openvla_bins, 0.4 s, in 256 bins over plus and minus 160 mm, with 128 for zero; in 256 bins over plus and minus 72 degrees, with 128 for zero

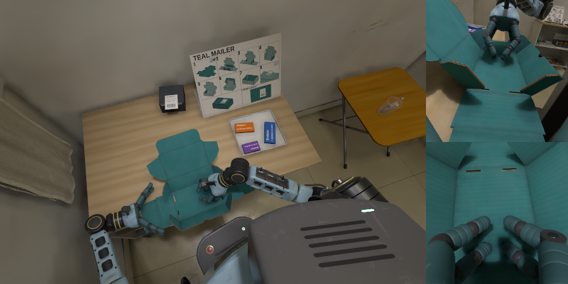R -38 211 867, -58 51 64, -31 -86 41, 14, tips 19 -15 131, 19 15 131, -19 15 131, -19 -14 131. L -207 254 825, 92 -21 34, 36 78 -51, 112, tips 18 94 113, 19 -95 113, -19 -92 115, -19 94 113. Base. Camera 1701, -1 -43 -90

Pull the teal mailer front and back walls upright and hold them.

128 128 128 128 128 128 32 128 128 128 128 128 128 128 128 128 128 128 128 141 89 120 87 152 112 255 128 128 128 128 128 128 128 128 128 128 128 128 128 128 128
